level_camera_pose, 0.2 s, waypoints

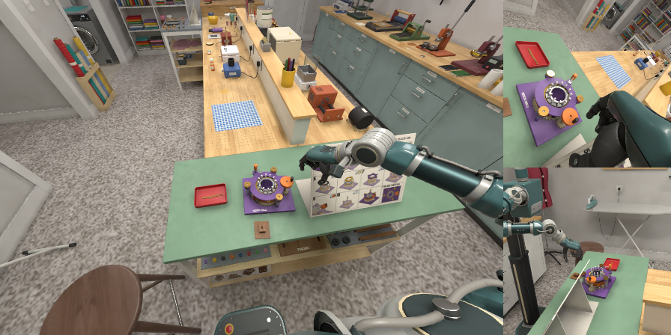R 197 493 381, -1 100 0, -64 -1 77, 40, tips 15 9 125, 15 84 125, 6 44 74, -10 40 66, -21 39 60. Base. Head -10 50. Camera 729, 0 77 64, 100 0 0
R549623345499600500436499577040t500500500i500500500m500500500r500500500l500500500 B500500500 E500500

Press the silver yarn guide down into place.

Rt499500500
